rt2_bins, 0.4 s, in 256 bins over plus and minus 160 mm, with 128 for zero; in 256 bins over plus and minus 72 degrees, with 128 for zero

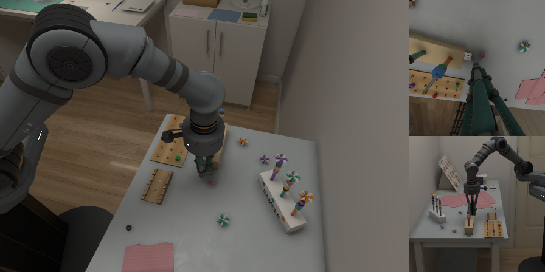R 601 -22 53, 0 1 -100, 58 -81 -1, 13. Base. Camera 536 -385 647, 12 63 -77, 99 -17 1

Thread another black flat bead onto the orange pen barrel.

0 144 148 192 128 128 128 255 128 128 128
